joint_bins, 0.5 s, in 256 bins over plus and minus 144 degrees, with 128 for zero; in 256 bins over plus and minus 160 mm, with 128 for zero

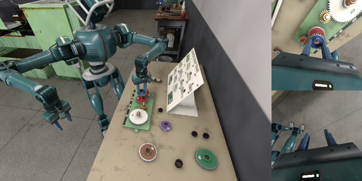R joints 106 73 -109 103 -87 85 3, 430 -391 111, 0 0 -100, 44 -90 1, 51. L joints 87 29 -87 98 -92 92 -127, 456 87 108, 0 0 -100, -29 -96 0, 33. Torso joints 392. Base. Camera 986 -313 687, -63 42 -66, 58 82 -3

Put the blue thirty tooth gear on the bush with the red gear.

128 128 128 128 128 128 128 117 125 128 126 128 125 125 127 0 128 128 128 128
